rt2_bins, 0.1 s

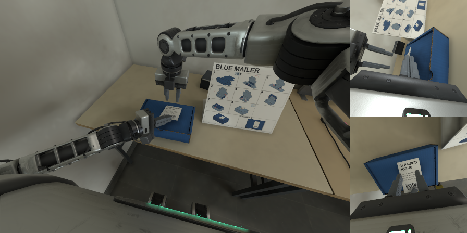R 469 101 956, 0 0 -100, -3 -100 0, 34. L 386 102 920, 70 -66 -28, -36 1 -93, 0. Base. Head 12 52. Camera 114 15 1292, 61 13 -78, 20 -98 0

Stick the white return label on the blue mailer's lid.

0 128 128 121 128 128 128 176 128 128 124 129 133 128 255 128 128 128 128 128
